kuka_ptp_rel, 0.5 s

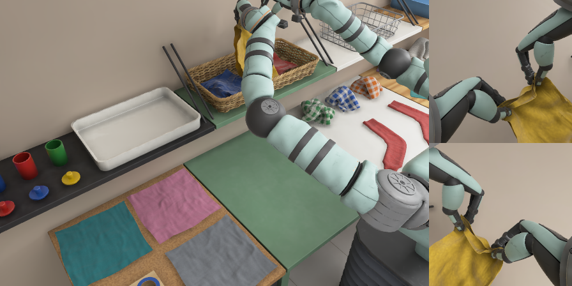R joints 99 21 -25 55 44 -65 53, 736 3 566, 62 30 -73, 74 10 67, 0, tips 11 31 105, 19 41 105, 2 40 105. L joints 108 47 -64 65 69 -48 61, 735 85 566, 62 -28 -74, -74 12 -66, 0, tips 13 -28 105, 18 -39 104, 2 -38 105. Torso joints 236. Base. Camera -146 796 1028, 64 -42 -65, -58 -81 -4

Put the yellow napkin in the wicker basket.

R: PTP_REL {A1 0.25, A2 -1.57, A3 -1.08, A4 -6.09, A5 -1.73, A6 6.47, A7 -3.10}
R: GRIP(0.3)
L: PTP_REL {A1 -1.80, A2 -2.45, A3 -0.14, A4 -4.56, A5 -1.43, A6 4.22, A7 -3.32}
